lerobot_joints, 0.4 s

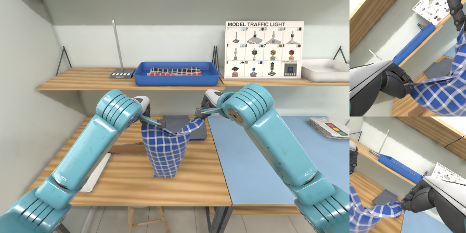R joints 54 18 -35 112 15 -89 49, 569 -94 1185, 37 22 -90, 93 -6 37, 0, tips 13 41 125, 20 50 125, 4 49 125. L joints 52 12 -36 109 4 -95 38, 570 101 1159, 35 1 -94, -94 0 -35, 0, tips 15 -43 123, 21 -54 125, 4 -54 124. Torso joints 404. Base. Head 0 34. Camera 127 0 1479, 83 0 -56, 0 -100 0
{"right_j1.pos": 53.5, "right_j2.pos": 18.0, "right_j3.pos": -35.3, "right_j4.pos": 112.4, "right_j5.pos": 15.3, "right_j6.pos": -88.6, "right_j7.pos": 49.5, "right_grip.pos": 0, "right_thumb_x.pos": 13.4, "right_thumb_y.pos": 40.8, "right_thumb_z.pos": 125.1, "right_index_x.pos": 19.9, "right_index_y.pos": 49.7, "right_index_z.pos": 125.3, "right_middle_x.pos": 3.7, "right_middle_y.pos": 48.6, "right_middle_z.pos": 125.0, "left_j1.pos": 51.6, "left_j2.pos": 11.9, "left_j3.pos": -36.3, "left_j4.pos": 109.3, "left_j5.pos": 3.5, "left_j6.pos": -94.9, "left_j7.pos": 38.0, "left_grip.pos": 0, "left_thumb_x.pos": 15.4, "left_thumb_y.pos": -42.8, "left_thumb_z.pos": 122.8, "left_index_x.pos": 21.3, "left_index_y.pos": -54.3, "left_index_z.pos": 125.2, "left_middle_x.pos": 3.9, "left_middle_y.pos": -53.5, "left_middle_z.pos": 124.1, "t1.pos": 404.2, "forward.pos": 0.0, "left.pos": 0.0, "turn_left.pos": 0.0, "pan.pos": 0.0, "tilt.pos": 34.4}

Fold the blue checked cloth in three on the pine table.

{"right_j1.pos": 47.0, "right_j2.pos": 19.9, "right_j3.pos": -30.9, "right_j4.pos": 113.2, "right_j5.pos": 18.4, "right_j6.pos": -81.3, "right_j7.pos": 51.4, "right_grip.pos": 0, "right_thumb_x.pos": 16.5, "right_thumb_y.pos": 58.3, "right_thumb_z.pos": 118.8, "right_index_x.pos": 19.8, "right_index_y.pos": 39.5, "right_index_z.pos": 121.1, "right_middle_x.pos": 4.1, "right_middle_y.pos": 44.1, "right_middle_z.pos": 122.6, "left_j1.pos": 54.2, "left_j2.pos": 12.3, "left_j3.pos": -37.1, "left_j4.pos": 110.1, "left_j5.pos": 3.9, "left_j6.pos": -95.9, "left_j7.pos": 39.1, "left_grip.pos": 0, "left_thumb_x.pos": 16.6, "left_thumb_y.pos": -52.1, "left_thumb_z.pos": 118.9, "left_index_x.pos": 20.5, "left_index_y.pos": -46.4, "left_index_z.pos": 121.8, "left_middle_x.pos": 4.1, "left_middle_y.pos": -52.0, "left_middle_z.pos": 123.5, "t1.pos": 403.4, "forward.pos": -0.1, "left.pos": 0.0, "turn_left.pos": 0.0, "pan.pos": 0.2, "tilt.pos": 34.4}
